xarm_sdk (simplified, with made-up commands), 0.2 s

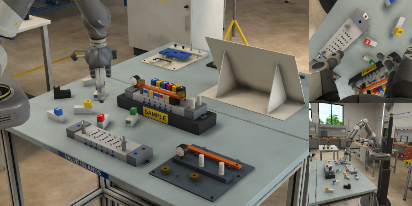R 478 133 177, 0 0 -100, 37 93 -1, 100, tips 0 -63 176, 30 124 157, 0 60 178, -30 124 157. Base. Camera -142 -1549 938, 41 81 -42, 89 -46 -2
arm.set_servo_cartesian([477.8, 133.1, 177.3, -179.7, -0.1, 158.3])
arm.set_gripper_position(557)
arm.move_thumb(0.0, -62.9, 176.3)
arm.move_index(30.3, 124.5, 157.2)
arm.move_middle(0.0, 60.1, 178.0)
arm.move_ring(-30.3, 124.5, 157.2)
base.move(0.0, 0.0, 0.0)

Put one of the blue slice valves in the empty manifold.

arm.set_servo_cartesian([497.4, 188.9, 163.2, -180.0, 0.2, 155.8])
arm.set_gripper_position(556)
arm.move_thumb(0.0, -62.4, 176.4)
arm.move_index(30.3, 124.7, 157.1)
arm.move_middle(0.0, 60.5, 178.0)
arm.move_ring(-30.3, 124.7, 157.1)
